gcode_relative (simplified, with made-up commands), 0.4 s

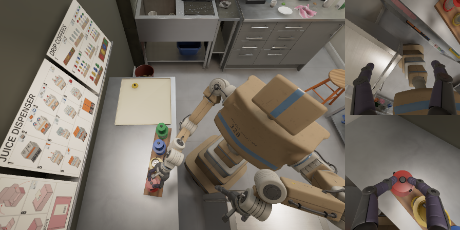R 600 -148 188, 64 -1 -76, -1 -100 0, 22, tips 0 -20 146, 0 19 147. L 383 144 358, 0 0 -100, 0 -100 0, 126, tips 0 75 146, 0 -74 147. Base. Camera 567 -12 1134, -29 -36 -89, -79 62 0

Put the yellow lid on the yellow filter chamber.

T1 G91 G1 X-0.2 Y-0.5 Z11.5 A0.0 B0.0 C0.0 S25.1
